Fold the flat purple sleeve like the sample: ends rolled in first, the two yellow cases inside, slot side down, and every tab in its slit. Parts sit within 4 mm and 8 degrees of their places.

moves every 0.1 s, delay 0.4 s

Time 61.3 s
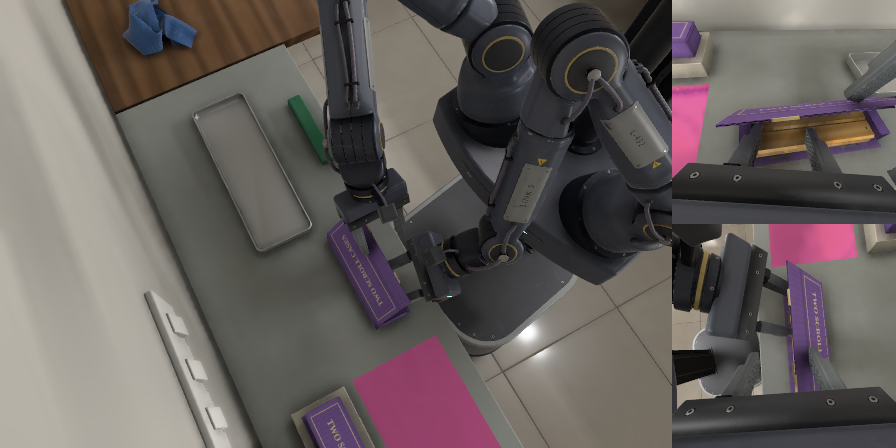C569 R522736334522591464411503454060e502651426 L523750317425563480474500597052e575643363

R503502501 L503502501
R504505502 L506497503500499498500
R506508502 L518495509
R507509503 L531494515
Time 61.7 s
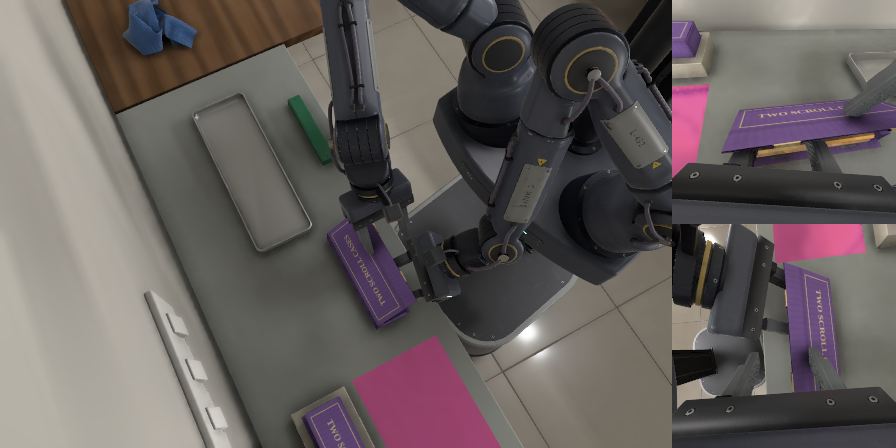C569 R524738335522591464411503454061e502651426 L523750317425563480474500597052e575643363

R507511503 L533492516
R506511502 L526488513e522488513
R504510501 L513483506e524484504
R503508501 L500481499e521482494
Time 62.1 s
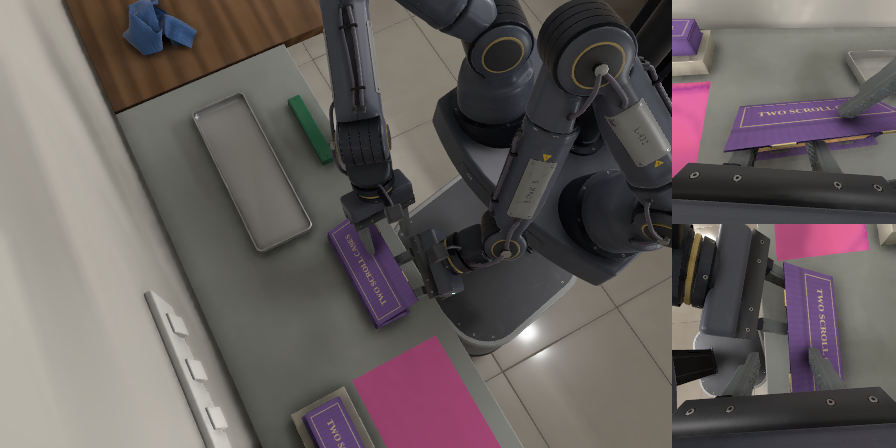C569 R525740336522591464411503454060e501651426 L526749318426564479473500596052e578642364

R503506501 L486487491e506488486
L474497486e489499483
L472508486e478509486
L477513490e476515491
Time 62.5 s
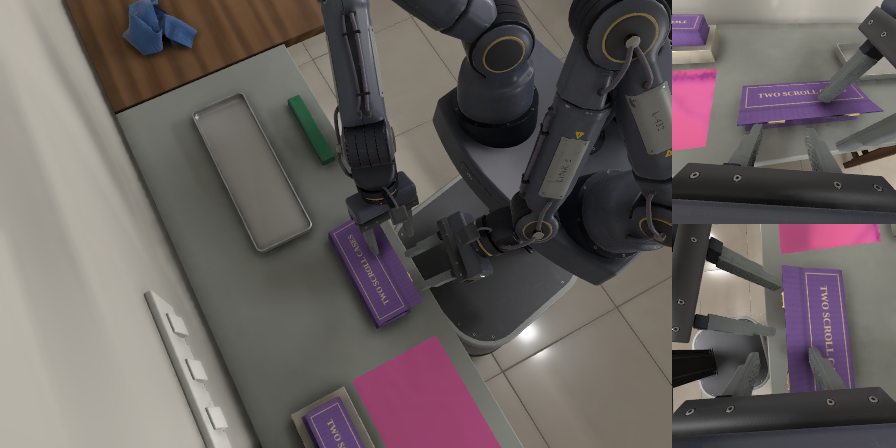C569 R527744337522591464411503454060e501652424 L536745324426564479473501596052e587636369

L486512494e482513496
L494508497e489509498
L499503499e495504500
hold
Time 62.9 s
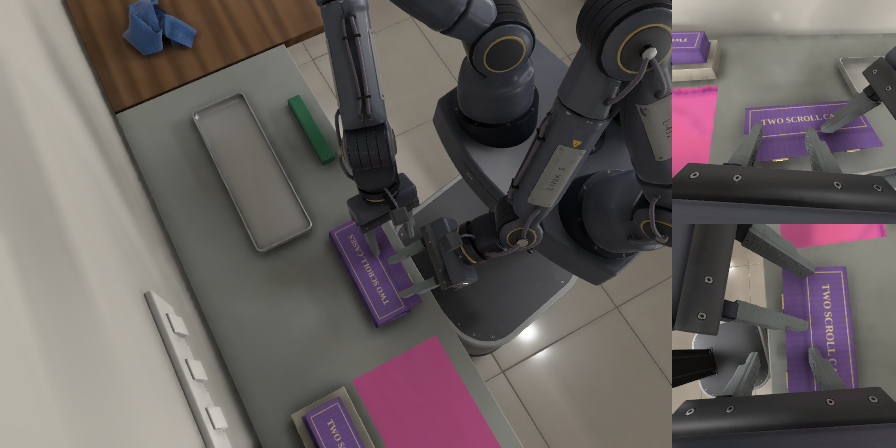C569 R528746337522591464411504454060e500652423 L527742319426564479473500596052e585635363

hold
hold
R498496498500500501526 L502502500
R494494496499501502500 L502503500
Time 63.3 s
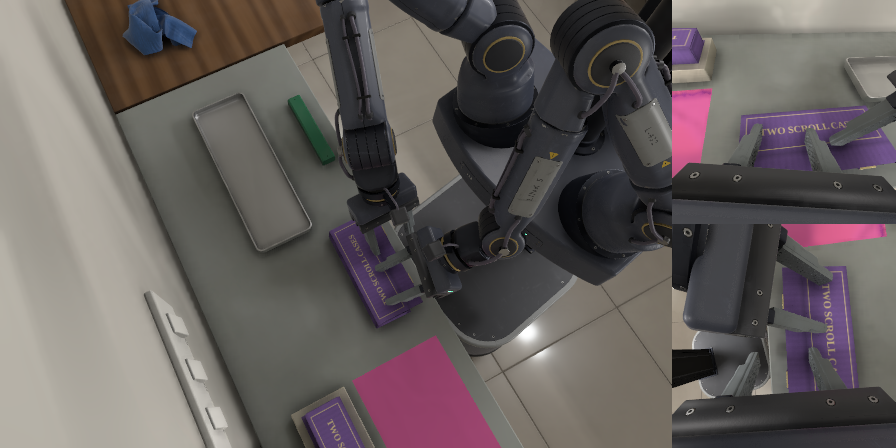C569 R528746337522591464411504454060e500652423 L523746317426564479473500596052e580639362

R486496492 L501504499
R478501489499501502500 L501504500
R476503488e491514497 L501503500
R479504489499501501500e492513497 L501502500
R488506493e494509497
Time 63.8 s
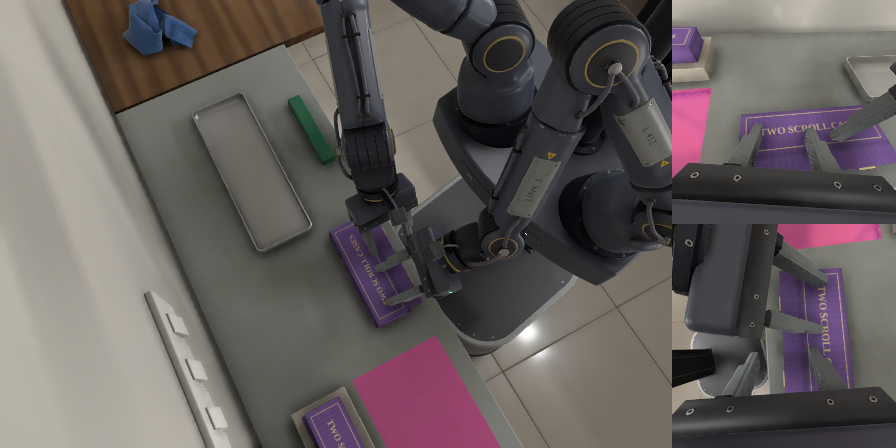C569 R527745337522591464411503454061e501652424 L523747317426564479473500596052e579639362

R497507498500500501495e497505496
R501509500e497504496
R502510500e497505496
R501510500
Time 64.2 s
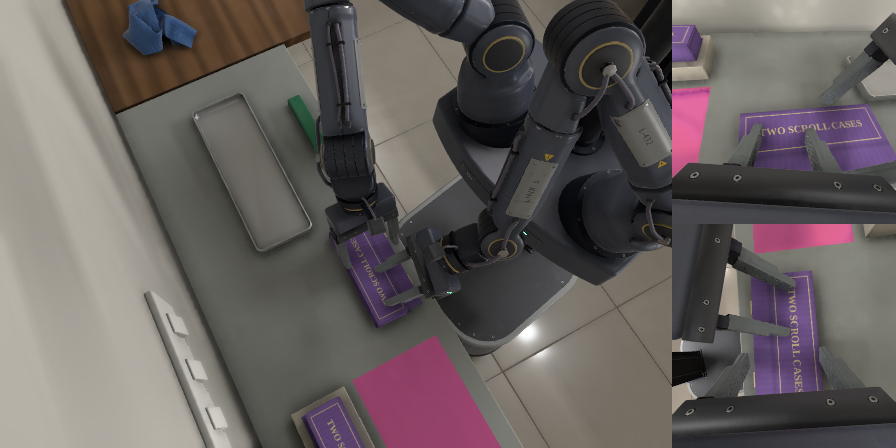C569 R517746332519591462411500455086e498657422 L522748317426564479473500596052e578640362

R501510500
R502510500
R502510500
R500508500
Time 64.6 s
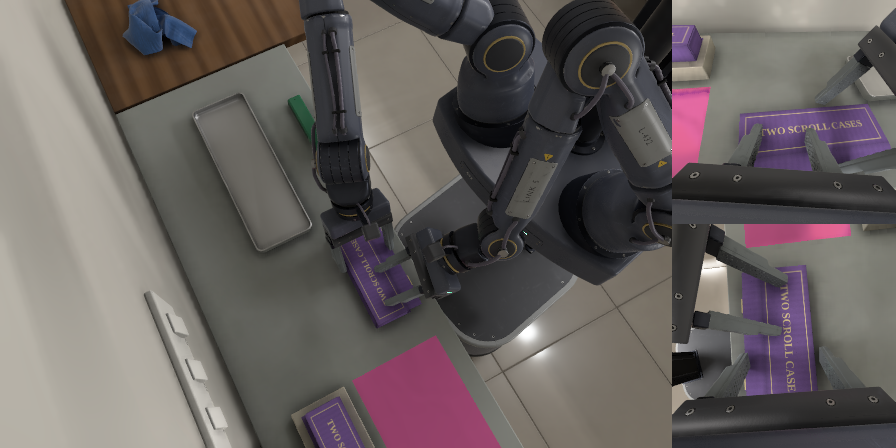C569 R515749331519591462411500455086e496659421 L522748317426564479473500596052e578640363

R500507500500501501495
R500505500 L502499500
R502503500500500501495 L502496500
R501502500 L501494499
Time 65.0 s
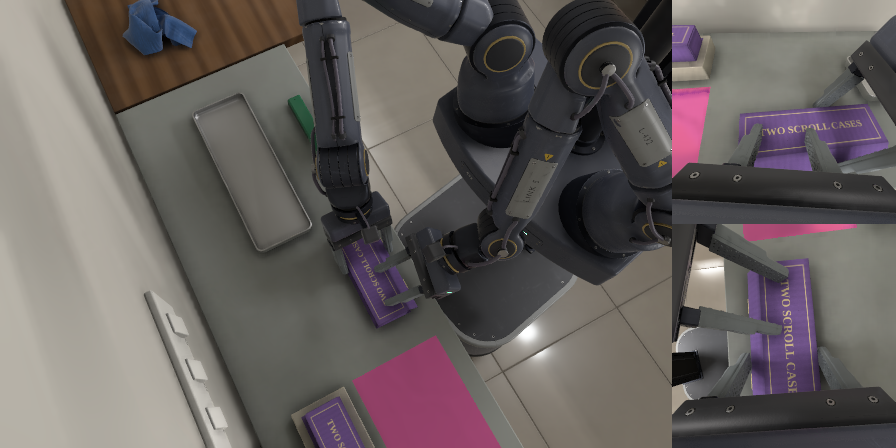C569 R516753331520591463411501455082e495660420 L522748317426563479473500596052e578641363

R500500500500500500495 L501494500
R499500499 L501496500
R499500499
R499500499
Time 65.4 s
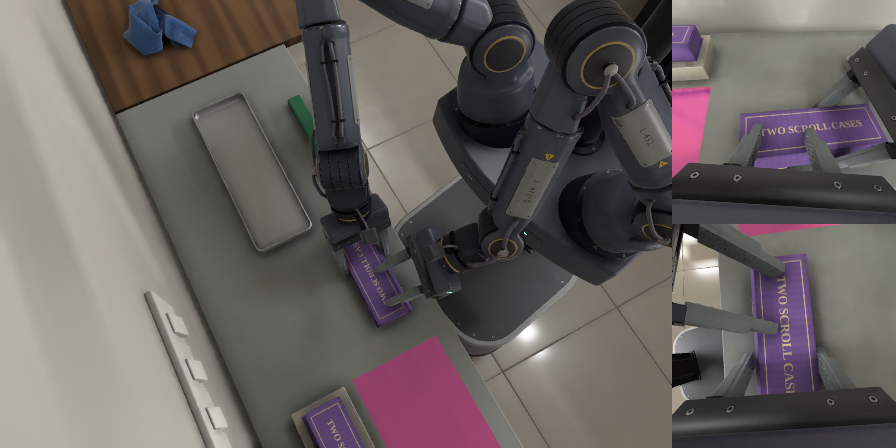C569 R515755331518591462410500456073e495661419 L523747317426564479473500596052e579640362

R499500499500500501496
hold
hold
R501501500
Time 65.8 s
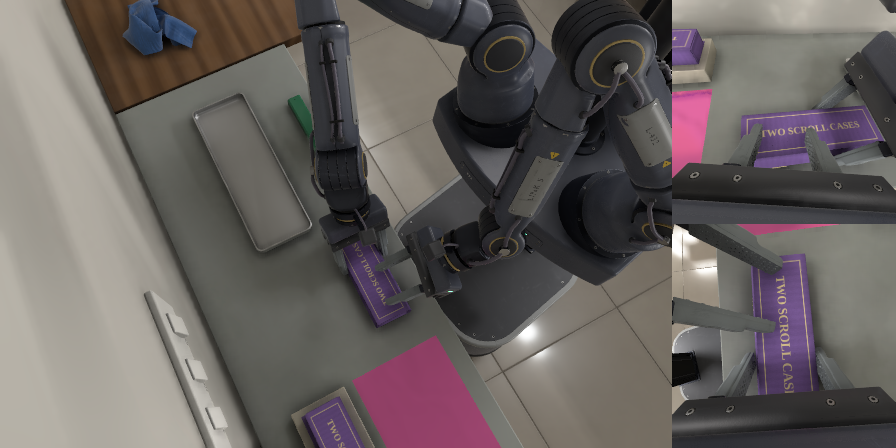C569 R515755331519591462410500456071e495661419 L523746317426564479473500596052e580638362

R501502500500500500510
R501502500500500500505
hold
R501502499500500501500
hold
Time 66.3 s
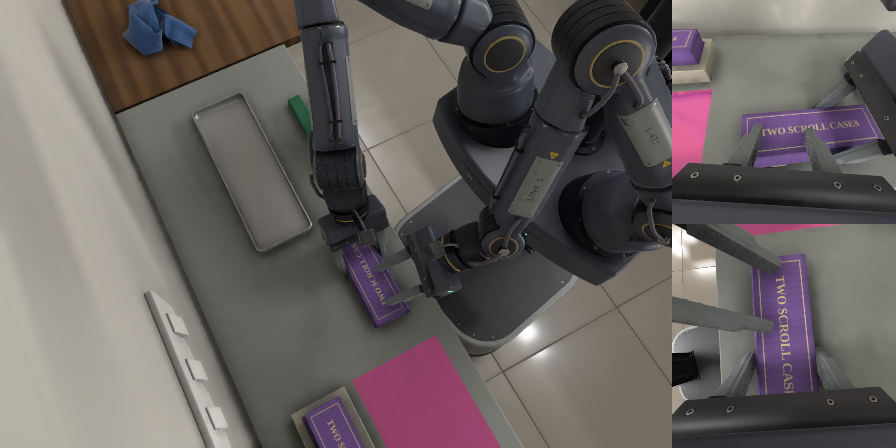C569 R514755331519591462410500456071e495661419 L523746317426564479473500596052e580638362

hold
hold
R502498500
hold
